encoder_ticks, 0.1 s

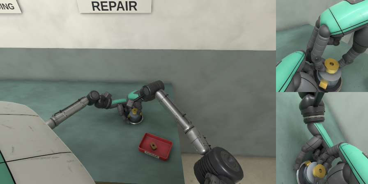R joints 64 31 -53 81 63 -65 -8, 612 -94 63, 0 -1 -100, 71 71 -1, 24, tips 14 27 124, 24 67 125, 6 65 125, -10 40 63, -21 40 57. L joints 69 8 -64 41 107 -49 -11, 614 -80 13, -37 -60 -71, -85 53 0, 46, tips 16 -8 125, 15 -94 126, 6 -45 63, -10 -43 56, -22 -41 51. Torso joints 241. Base. Camera 41 -168 687, 75 8 -66, 8 -100 -2
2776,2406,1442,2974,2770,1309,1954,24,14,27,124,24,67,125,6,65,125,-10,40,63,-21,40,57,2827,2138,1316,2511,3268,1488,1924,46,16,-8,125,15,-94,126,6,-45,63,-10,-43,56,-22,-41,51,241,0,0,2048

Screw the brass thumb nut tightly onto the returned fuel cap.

2745,2389,1441,3062,2509,1240,2369,9,16,39,121,23,60,123,6,59,123,-10,40,61,-20,40,55,2828,2138,1316,2513,3268,1488,1927,31,17,-33,122,16,-68,126,6,-44,64,-10,-43,56,-21,-41,51,240,0,0,2048
